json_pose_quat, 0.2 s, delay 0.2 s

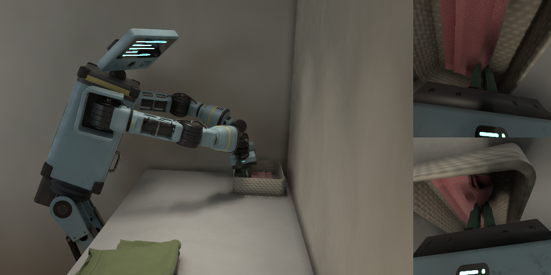R 670 36 57, 31 26 -92, -95 19 -26, 8. L 705 205 60, 27 3 -96, -94 20 -26, 7. Base. Camera 168 -2126 682, 14 97 -20, 99 -13 3
{"right": {"position": [0.670, 0.036, 0.057], "rotation": [0.204, -0.636, 0.744, -0.003], "gripper": 0.008}, "left": {"position": [0.705, 0.205, 0.060], "rotation": [0.117, -0.627, 0.766, -0.076], "gripper": 0.007}, "base": [0.000, 0.000, 0.000]}

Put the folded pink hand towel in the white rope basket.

{"right": {"position": [0.669, 0.036, 0.052], "rotation": [0.198, -0.635, 0.747, 0.005], "gripper": 0.006}, "left": {"position": [0.703, 0.205, 0.054], "rotation": [0.114, -0.628, 0.767, -0.070], "gripper": 0.005}}
